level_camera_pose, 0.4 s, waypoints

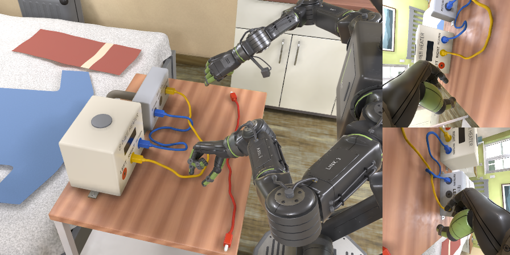R 81 846 1201, -31 84 45, -82 0 -57, 22, tips 15 21 124, 15 72 125, 6 43 74, -10 40 66, -21 39 60. L 23 845 754, -43 83 -35, 66 2 -75, 22, tips 15 -21 124, 16 -73 125, 7 -43 74, -10 -40 66, -22 -39 59. Base. Camera 1809, 0 66 75, 100 0 0
R520711550469584545418500443022t500500500i500500500m500500500r500500500l500500500 L506711438457583465566502425022t500500500i500500500m500500500r500500500l500500500 B500500500

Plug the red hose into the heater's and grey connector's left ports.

R539723561487583554403500476022 L523723415480583448594501466022r500500499
